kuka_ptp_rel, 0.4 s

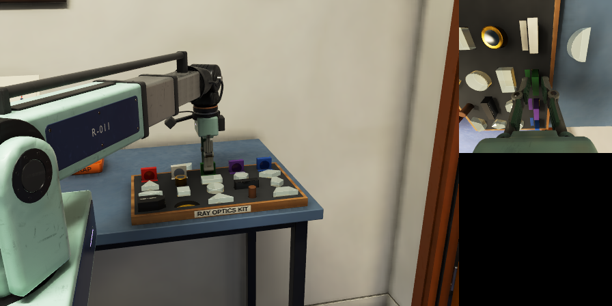R joints -59 88 120 120 0 -88 59, 408 603 51, 0 0 -100, 0 100 0, 22. Torso joints 628. Base. Camera 235 -493 462, 20 92 -33, 98 -21 -2

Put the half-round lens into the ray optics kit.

PTP_REL {A1 -2.32, A2 3.99, A3 6.8, A4 6.8, A5 0.00, A6 -3.95, A7 0.22}
